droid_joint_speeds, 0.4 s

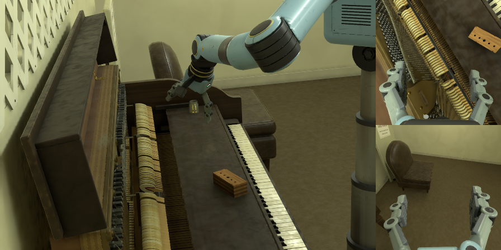R joints -42 71 122 -28 -73 -76, 366 -584 330, 68 -67 -29, -66 -73 15, 104. L joints -22 68 123 52 -53 -52, 393 389 270, 48 -15 -86, -87 -11 -47, 104. Torso joints 633. Camera -676 1627 815, 62 -71 -34, -77 -63 -7

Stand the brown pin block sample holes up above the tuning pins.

[0.00, 0.00, 0.00, 0.00, 0.00, 0.00, 0.00, -0.27, -0.78, -0.22, -0.37, 0.22, 0.77, 0.00, 0.000]
